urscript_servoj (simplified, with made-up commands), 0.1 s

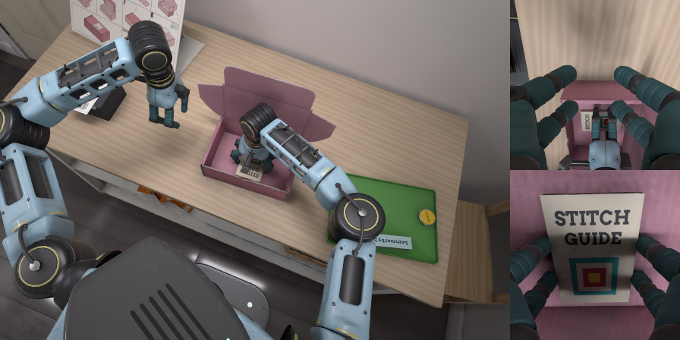R joints 86 2 -96 66 89 -82 -30, 504 43 17, 0 0 -100, -6 100 0, 70, tips 18 -44 131, 19 42 131, -19 42 131, -19 -44 131. L joints 95 55 -76 101 96 -106 -129, 468 251 188, 0 -1 -100, 100 7 0, 31, tips 18 24 131, 19 -24 131, -19 -24 131, -19 24 131. Torso joints 611. Base. Camera 137 -57 862, 37 9 -92, 37 -93 6
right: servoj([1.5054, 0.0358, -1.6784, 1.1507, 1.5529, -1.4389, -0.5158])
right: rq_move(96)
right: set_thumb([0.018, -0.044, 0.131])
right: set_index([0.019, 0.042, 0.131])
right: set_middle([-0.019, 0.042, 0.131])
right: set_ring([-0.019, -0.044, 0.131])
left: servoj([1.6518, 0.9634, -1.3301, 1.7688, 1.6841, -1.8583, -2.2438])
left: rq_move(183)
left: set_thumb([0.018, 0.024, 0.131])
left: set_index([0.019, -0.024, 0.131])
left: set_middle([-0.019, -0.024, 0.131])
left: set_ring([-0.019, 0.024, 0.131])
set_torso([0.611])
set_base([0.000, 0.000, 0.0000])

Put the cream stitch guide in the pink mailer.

right: servoj([1.5042, 0.0379, -1.6791, 1.1537, 1.5515, -1.4375, -0.5145])
right: rq_move(86)
right: set_thumb([0.018, -0.047, 0.131])
right: set_index([0.019, 0.045, 0.131])
right: set_middle([-0.019, 0.046, 0.131])
right: set_ring([-0.019, -0.047, 0.131])
set_base([0.000, 0.000, -0.0002])
